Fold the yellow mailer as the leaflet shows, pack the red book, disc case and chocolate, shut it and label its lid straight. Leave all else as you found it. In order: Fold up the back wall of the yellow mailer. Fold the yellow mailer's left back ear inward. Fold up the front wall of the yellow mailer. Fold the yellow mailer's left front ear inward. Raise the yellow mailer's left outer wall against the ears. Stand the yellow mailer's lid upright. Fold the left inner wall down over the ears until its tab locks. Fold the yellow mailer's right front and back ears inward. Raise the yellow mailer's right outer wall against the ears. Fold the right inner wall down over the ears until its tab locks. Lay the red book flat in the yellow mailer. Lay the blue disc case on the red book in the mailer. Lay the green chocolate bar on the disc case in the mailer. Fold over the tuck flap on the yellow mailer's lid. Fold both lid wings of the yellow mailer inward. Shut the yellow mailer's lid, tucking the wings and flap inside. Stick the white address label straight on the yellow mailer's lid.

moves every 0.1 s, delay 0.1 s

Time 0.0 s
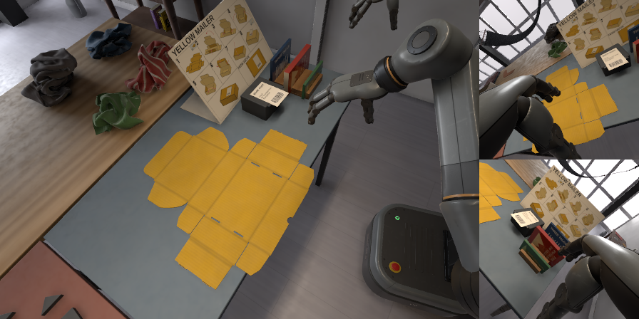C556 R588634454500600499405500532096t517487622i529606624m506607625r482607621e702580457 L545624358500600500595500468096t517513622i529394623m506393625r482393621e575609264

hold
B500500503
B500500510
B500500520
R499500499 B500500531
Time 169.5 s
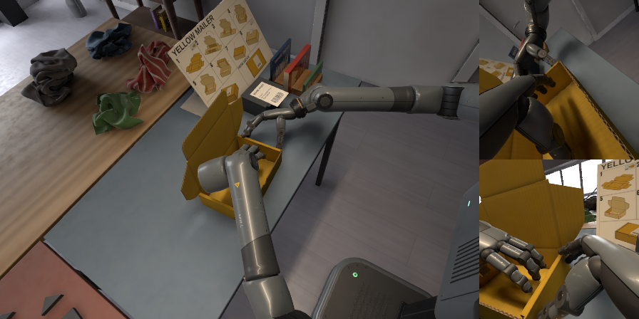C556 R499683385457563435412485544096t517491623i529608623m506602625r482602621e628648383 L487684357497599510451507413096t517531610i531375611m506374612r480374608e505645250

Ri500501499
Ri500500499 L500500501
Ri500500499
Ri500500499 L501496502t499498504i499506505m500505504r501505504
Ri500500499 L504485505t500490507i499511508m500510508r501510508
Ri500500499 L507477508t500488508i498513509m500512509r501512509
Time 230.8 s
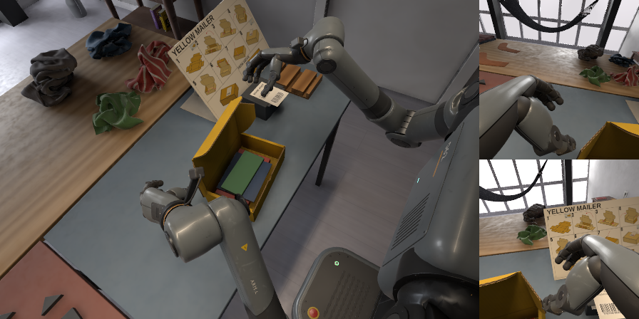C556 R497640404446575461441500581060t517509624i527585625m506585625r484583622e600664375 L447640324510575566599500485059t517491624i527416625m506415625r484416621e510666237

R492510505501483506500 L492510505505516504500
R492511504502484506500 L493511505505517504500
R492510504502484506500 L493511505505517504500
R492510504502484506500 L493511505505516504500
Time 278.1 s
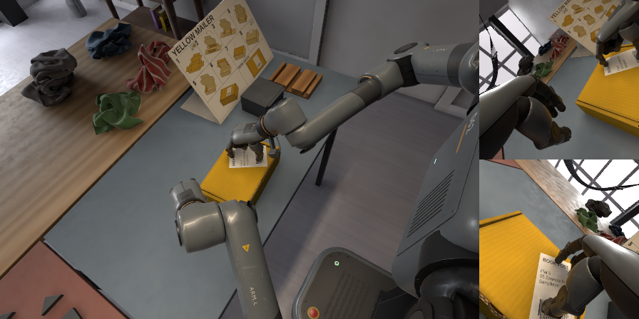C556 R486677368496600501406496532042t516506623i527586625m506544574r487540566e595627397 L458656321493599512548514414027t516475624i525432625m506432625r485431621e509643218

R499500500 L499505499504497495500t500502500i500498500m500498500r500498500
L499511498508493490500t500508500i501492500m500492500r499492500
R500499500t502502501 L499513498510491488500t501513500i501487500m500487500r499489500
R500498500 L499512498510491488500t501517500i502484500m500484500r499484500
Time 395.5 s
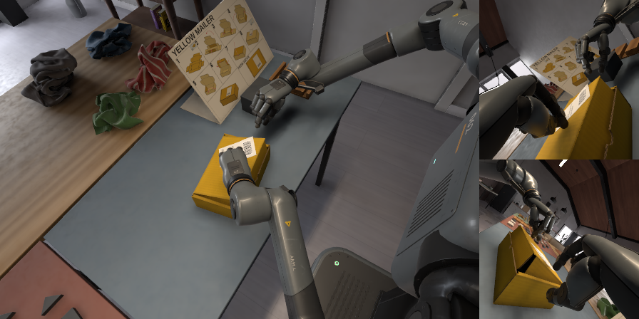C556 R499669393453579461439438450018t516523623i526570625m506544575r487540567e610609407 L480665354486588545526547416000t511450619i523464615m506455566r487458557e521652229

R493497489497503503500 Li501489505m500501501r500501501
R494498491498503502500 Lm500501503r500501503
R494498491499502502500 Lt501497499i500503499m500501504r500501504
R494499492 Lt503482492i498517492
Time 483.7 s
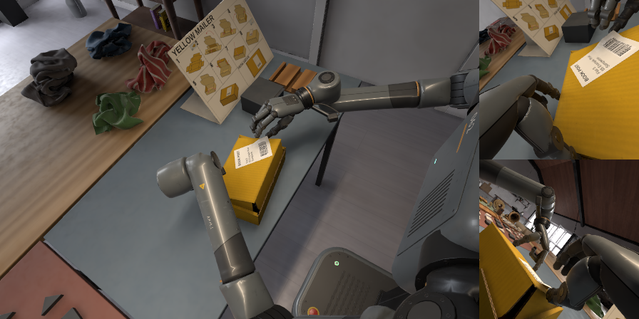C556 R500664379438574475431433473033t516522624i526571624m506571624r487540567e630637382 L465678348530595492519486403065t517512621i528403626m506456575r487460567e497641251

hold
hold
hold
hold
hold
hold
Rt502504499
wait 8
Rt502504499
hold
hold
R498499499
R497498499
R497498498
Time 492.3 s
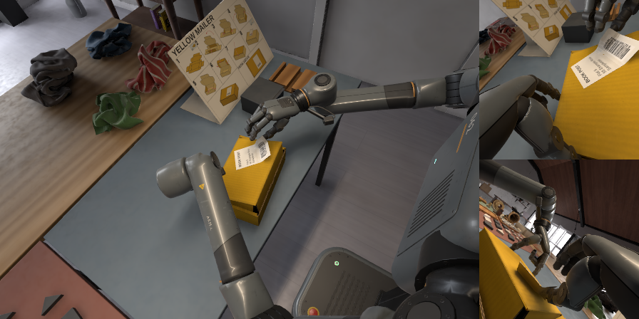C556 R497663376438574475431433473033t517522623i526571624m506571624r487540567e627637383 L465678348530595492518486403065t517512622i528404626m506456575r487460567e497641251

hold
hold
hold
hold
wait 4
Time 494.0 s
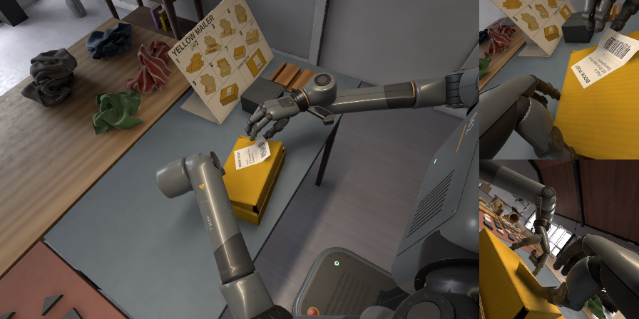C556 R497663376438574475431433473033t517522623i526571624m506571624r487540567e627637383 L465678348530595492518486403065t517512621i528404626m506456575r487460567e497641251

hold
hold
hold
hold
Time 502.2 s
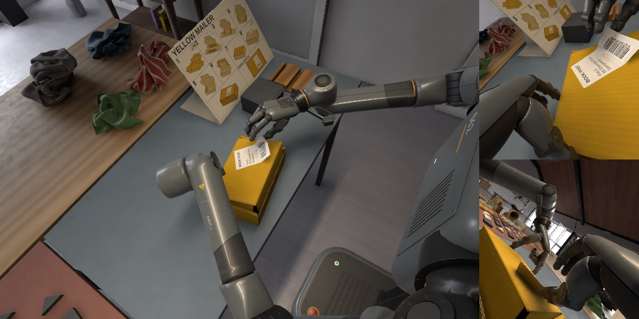C556 R497663375439576477429435474033t517522623i526571624m506571624r487540567e628637384 L465678348530595492518486403065t517512621i528404626m506456575r487460567e497641251

R498501497501503496500
R498501495501505496500
R498501494502506496500
R498501494501506495500
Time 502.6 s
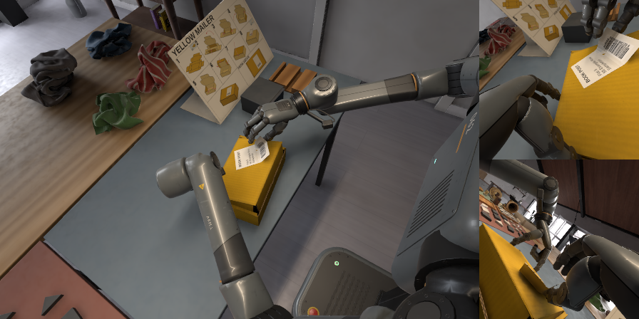C556 R496664373442580482424440477033t517522623i526571624m506571624r487540567e628632388 L465678348530595492518486403065t517512621i528404626m506456575r487460567e497641251

R497501494501505495500
R497501494501504496500
R497501491500504497500
R497501491500504497500t503502501 Lt499496501
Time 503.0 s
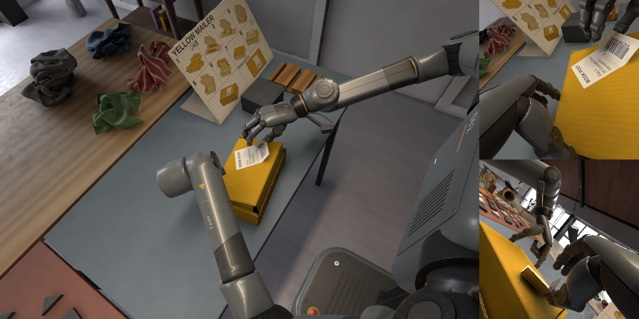C556 R495664372447584488418445482034t514521623i526571624m506571624r487540567e625622397 L465678348530595492518486403065t517512621i528405626m506456575r487460567e497641251

R497501490500504497500
R498501494500505496500t504502500e473454524 Li500500501
R500501500500504497500t503502500e481465516 Li501489498
Rt503502500 Li502487497
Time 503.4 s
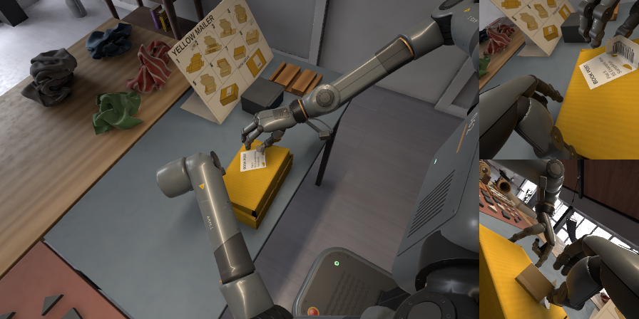C556 R495664369450586492415449487032t517522624i526571624m506571624r487540567e616605407 L466678348530595491518485403063t517511622i528407627m506456575r487460567e497641251

Li501490497
hold
hold
Lt500497500
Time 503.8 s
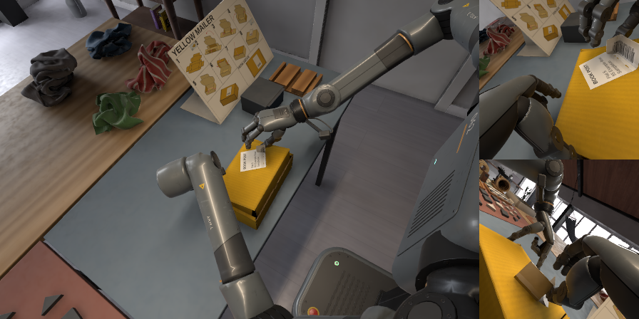C556 R495664369450586492415450487031t518523624i526571624m506571624r487540567e615602409 L466678348530595491518485403068t517511622i529398625m506456575r487460567e497641251

Rt501500500
hold
Lt500496501
hold
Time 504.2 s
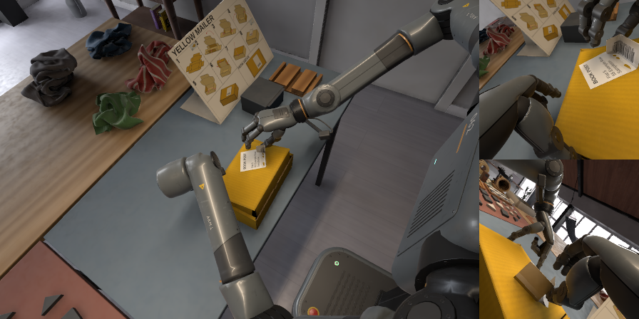C556 R495664369450586492414450487032t518523624i526571624m506571624r487540567e615602409 L466678348530595491518485403068t517511621i529397625m506456575r487460567e497641251

hold
Rt500500499
hold
hold
hold
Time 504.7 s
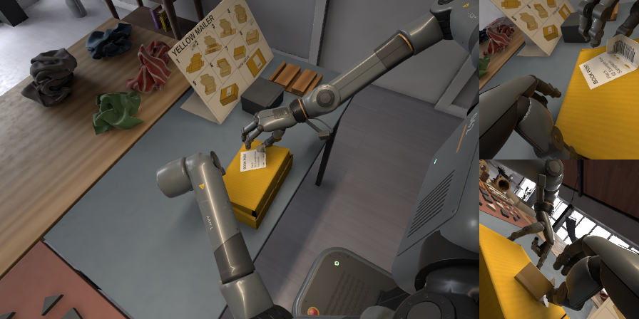C556 R495664369450586492414450487032t517523623i526571624m506571624r487540567e615602409 L466678348530595491518485403069t517512621i529397624m506456575r487460567e497641251

hold
hold
Rt500500501
hold
hold
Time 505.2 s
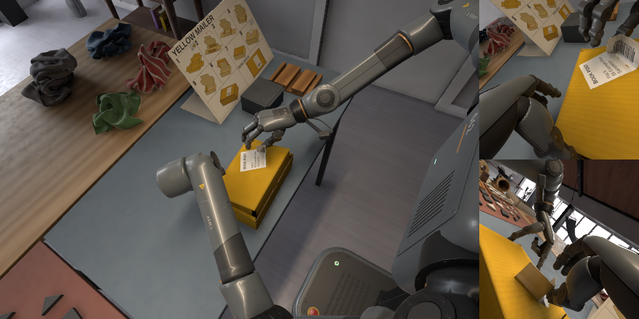C556 R495664369450586492414450487033t517522623i526571624m506571624r487540567e615602409 L466678348530595491518485403068t517511622i529397624m506456575r487460567e497641251

hold
hold
hold
hold
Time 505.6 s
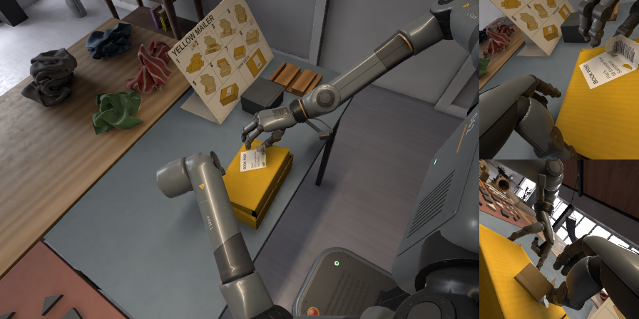C556 R495664369450586492414450487033t517522624i526571624m506571624r487540567e615602409 L466678348530595491518485403068t517511622i529397624m506456575r487460567e497641251

hold
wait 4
Rt501501499
hold
hold
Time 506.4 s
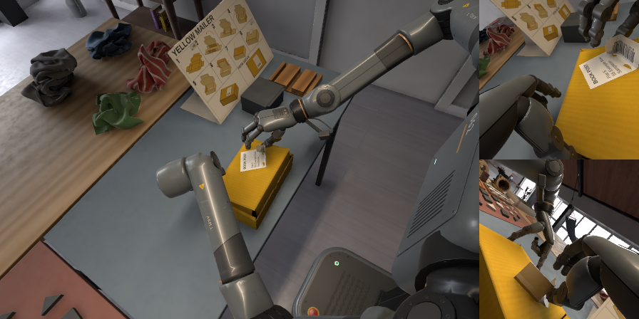C556 R495664369450586492414450487032t517523623i526571624m506571624r487540567e615602409 L466678348530595491518485403068t517511622i529397624m506456575r487460567e497641251

hold
hold
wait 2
Rt500500501
hold
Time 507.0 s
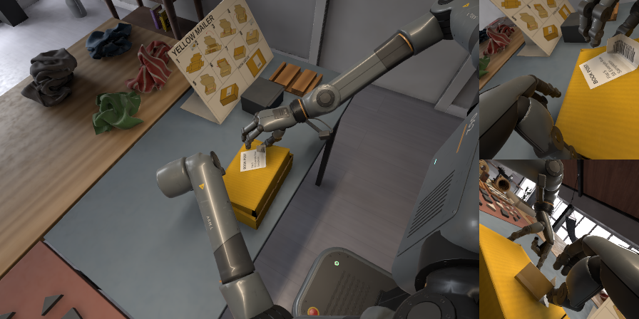C556 R495664369450586492414450487032t517523623i526571624m506571624r487540567e615602409 L466678348530595491518485403068t517511622i529397624m506456575r487460567e497641251

hold
hold
hold
hold
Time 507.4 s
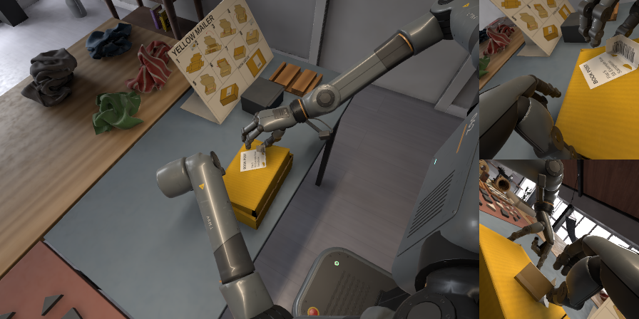C556 R495664369450586492414450487032t517522624i526571624m506571624r487540567e615602409 L466678348530595491518485403068t517511622i529397624m506456575r487460567e497641251

hold
hold
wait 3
Rt501500499
hold
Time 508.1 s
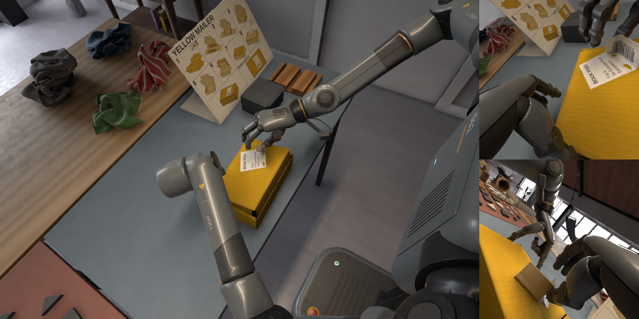C556 R495664369450586492414450487032t517523624i526571624m506571624r487540567e615602409 L466678348530595491518485403068t517511622i529397624m506456575r487460567e497641251

hold
hold
hold
hold
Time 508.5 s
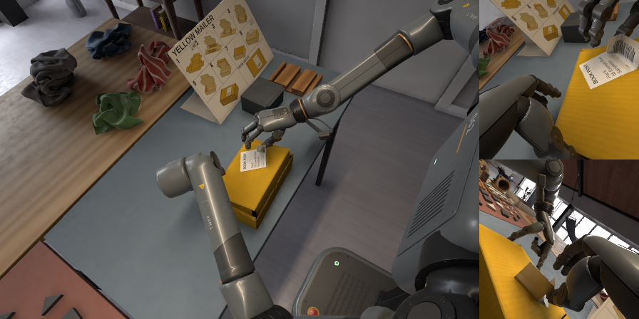C556 R495664369450586492414450487032t517522623i526571624m506571624r487540567e615602409 L466678348530595491518485403068t517511622i529397624m506456575r487460567e497641251

hold
hold
Rt500500501
hold
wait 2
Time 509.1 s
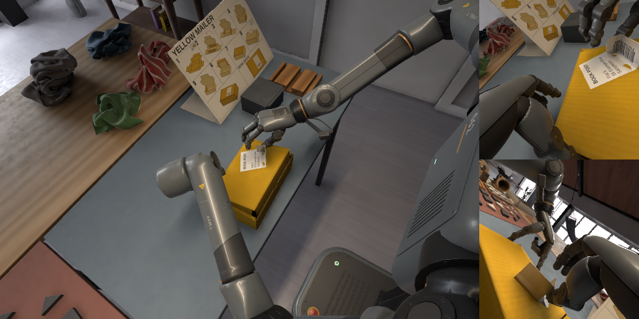C556 R495664369450586492414450487033t517522624i526571624m506571624r487540567e615602409 L466678348530595491518485403068t517511622i529397624m506456575r487460567e497641251

Rt501501500
hold
hold
hold
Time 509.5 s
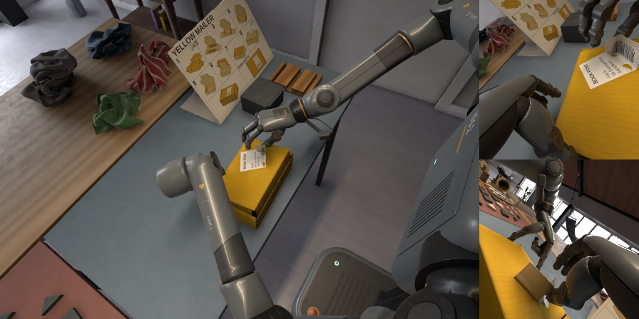C556 R495664369450586492414450487032t517522624i526571624m506571624r487540567e615602409 L466678348530595491518485403068t517511622i529397624m506456575r487460567e497641251

hold
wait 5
Rt500501499
hold
hold
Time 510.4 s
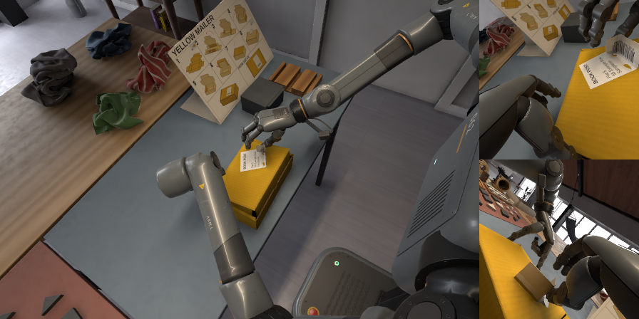C556 R495664369450586492414450487032t517523623i526571624m506571624r487540567e615602409 L466678348530595491518485403068t517511622i529397624m506456575r487460567e497641251

hold
Rt501500500
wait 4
Rt501499501
hold
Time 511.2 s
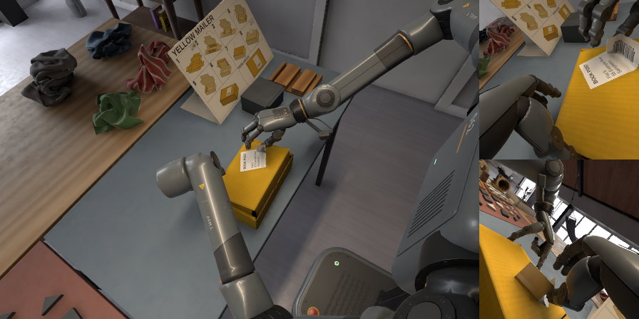C556 R495664369450586492414450487032t517523623i526571624m506571624r487540567e615602409 L466678348530595491518485403068t517511622i529397624m506456575r487460567e497641251

hold
hold
hold
hold
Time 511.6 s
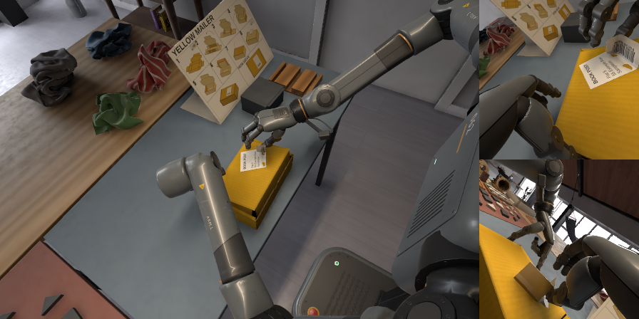C556 R495664369450586492414450487033t517522624i526571624m506571624r487540567e615602409 L466678348530595491518485403068t517511622i529397624m506456575r487460567e497641251

Rt500501500
hold
hold
hold
hold
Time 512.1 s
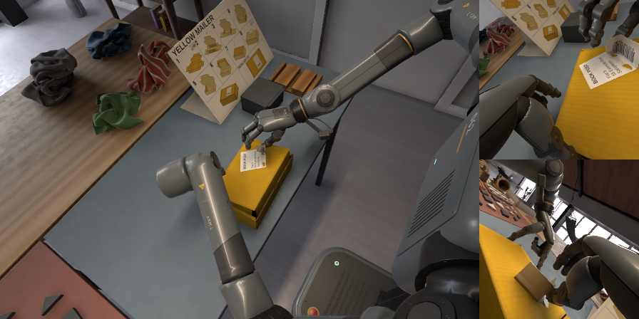C556 R495664369450586492414450487032t517522624i526571624m506571624r487540567e615602409 L466678348530595491518485403068t517511622i529397624m506456575r487460567e497641251

hold
Rt501501499
hold
hold
hold
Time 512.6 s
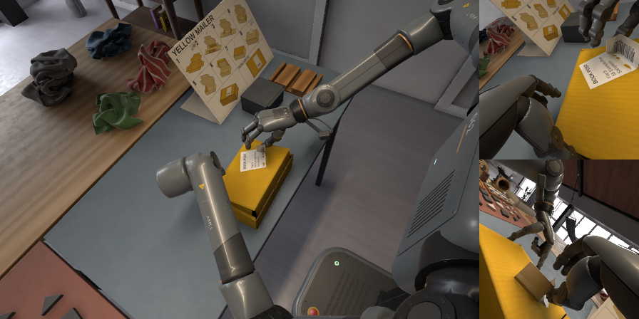C556 R495664369450586492414450487032t517523623i526571624m506571624r487540567e615602409 L466678348530595491518485403068t517511622i529397624m506456575r487460567e497641251

hold
hold
Rt500500501
hold
hold
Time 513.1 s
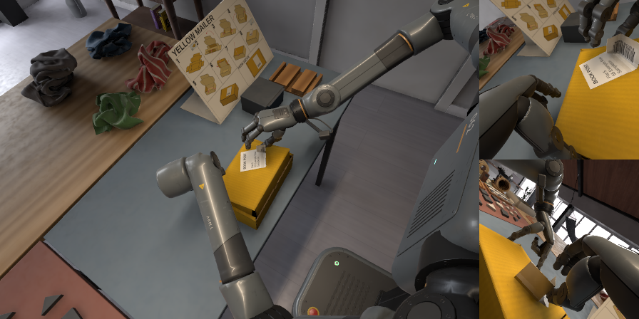C556 R495664369450586492414450487032t517523623i526571624m506571624r487540567e615602409 L466678348530595491518485403068t517511622i529397624m506456575r487460567e497641251

Rt501500500
R501500501
R503500501
R504501501
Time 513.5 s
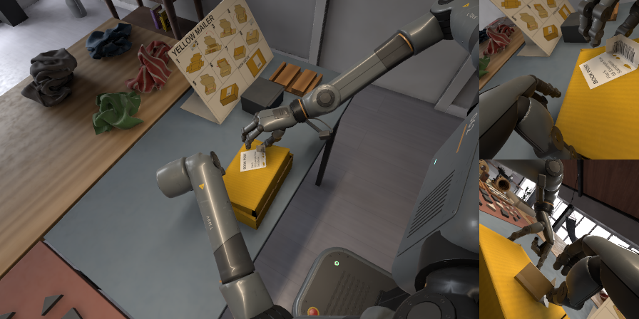C556 R495664369450586492414450487032t517523624i526571624m506571624r487540567e615602409 L466678348530595491518485403068t517511622i529397624m506456575r487460567e497641251

R504501501 Lt499496501
R503501501t500499500
R503501501t499499500
R503501501
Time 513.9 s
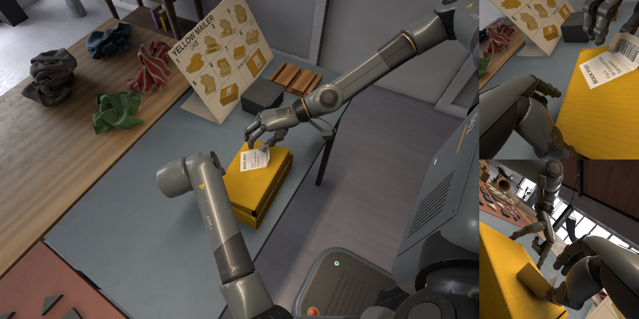C556 R497665370450586492414450487032t518523624i526571624m506571624r487540567e617602408 L466678348530595491518485403068t517511622i529397624m506456575r487460567e497641251

R502501502
R502501502
R502500501t499500500 Lt499497500
hold
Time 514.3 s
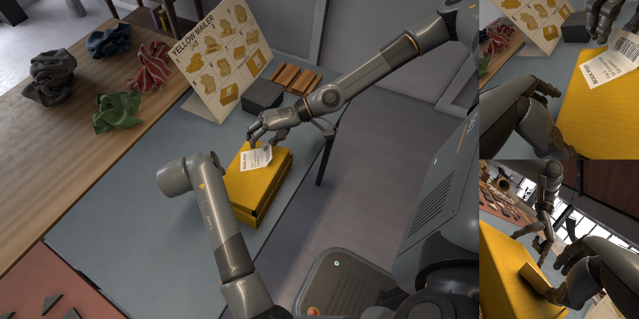C556 R498665370450586492414450487033t517522624i526571624m506571624r487540567e619603408 L466678348530595491518485403068t517511622i529397624m506456575r487460567e497641251

R500501500
Lt500496501
hold
hold
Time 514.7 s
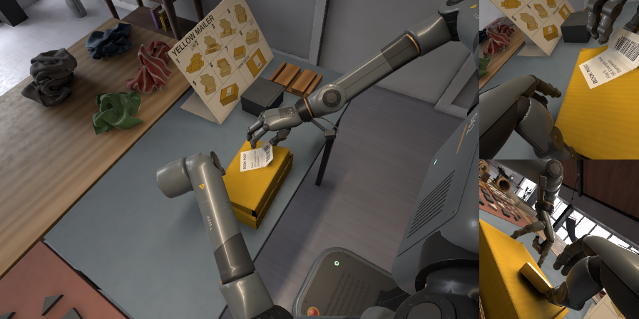C556 R499665370450586492414450487033t516522624i526571624m506571624r487540567e619603407 L466678348531595491518485403068t517511621i529397624m506456575r487460567e497641251

hold
hold
hold
hold
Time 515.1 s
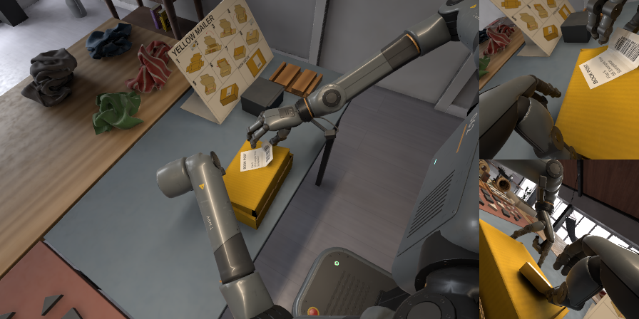C556 R499665370450586492414450487033t516522624i526571624m506571624r487540567e619603407 L466678348530595491518485403068t517511621i529397624m506456575r487460567e497641251

Rt501500499
hold
hold
hold
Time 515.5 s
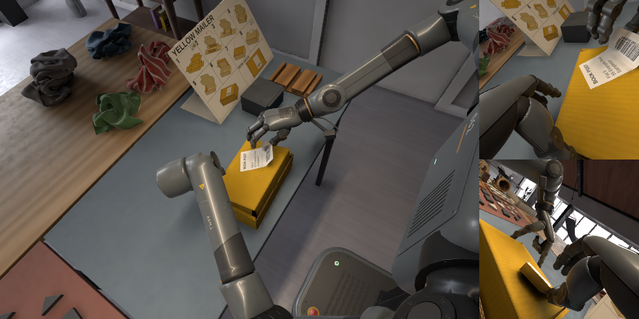C556 R499665370450586492414450487032t517522623i526571624m506571624r487540567e619603407 L466678348530595491518485403068t517511622i529397624m506456575r487460567e497641251

hold
Rt500501501
hold
hold
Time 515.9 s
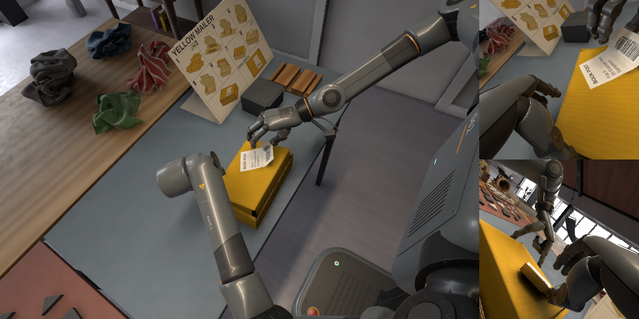C556 R499665370450586492414450487033t517522623i526571624m506571624r487540567e619603407 L466678348530595491518485403068t517511622i529397624m506456575r487460567e497641251

hold
hold
hold
hold
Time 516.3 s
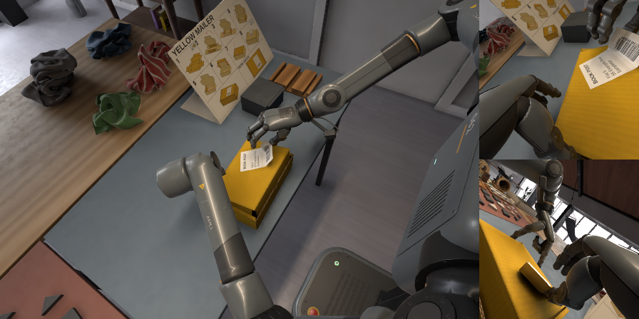C556 R499665370450586492414450487032t517523624i526571624m506571624r487540567e619603407 L466678348530595491518485403068t517511622i529397624m506456575r487460567e497641251

Rt500499500
hold
hold
hold
hold
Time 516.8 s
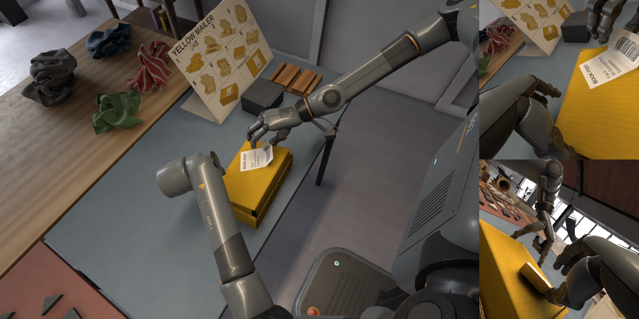C556 R499665370450586492414450487033t517522624i526571624m506571624r487540567e619603407 L466678348530595491518485403068t517511622i529397624m506456575r487460567e497641251

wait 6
Rt500501500
hold
hold
hold
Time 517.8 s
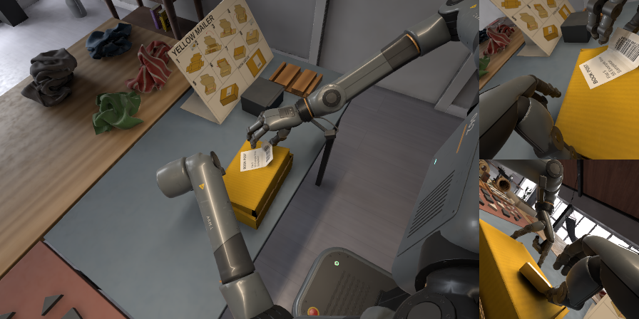C556 R499665370450586492414450487032t517523624i526571624m506571624r487540567e619603407 L466678348530595491518485403068t517511622i529397624m506456575r487460567e497641251

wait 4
Rt500499500
hold
hold
hold
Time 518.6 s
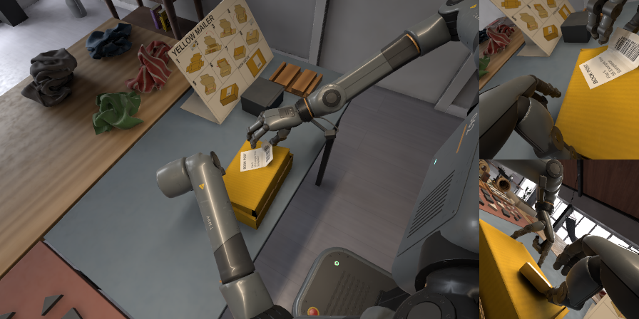C556 R499665370450586492414450487032t517522624i526571624m506571624r487540567e619603407 L466678348530595491518485403068t517511622i529397624m506456575r487460567e497641251

hold
hold
Rt501500499
hold
hold
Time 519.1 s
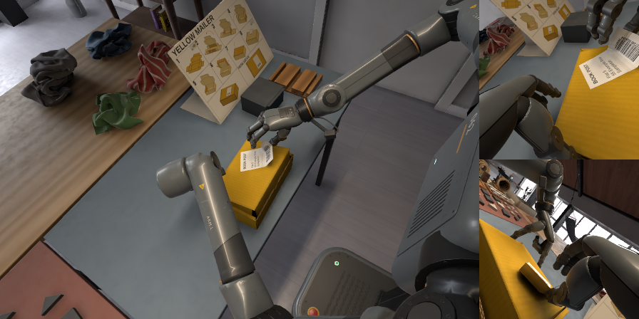C556 R499665370450586492414450487033t517522624i526571624m506571624r487540567e619603407 L466678348530595491518485403068t517511622i529397624m506456575r487460567e497641251

hold
hold
Rt500501501
hold
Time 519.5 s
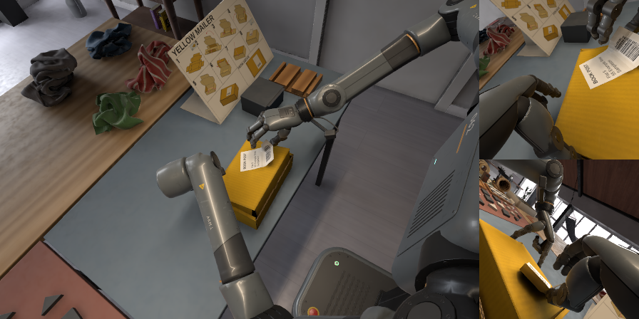C556 R499665370450586492414450487033t517522623i526571624m506571624r487540567e619603407 L466678348530595491518485403068t517511622i529397624m506456575r487460567e497641251

hold
R501500500500501503500
R503500500499503507500e516519490
R504500501499504509500
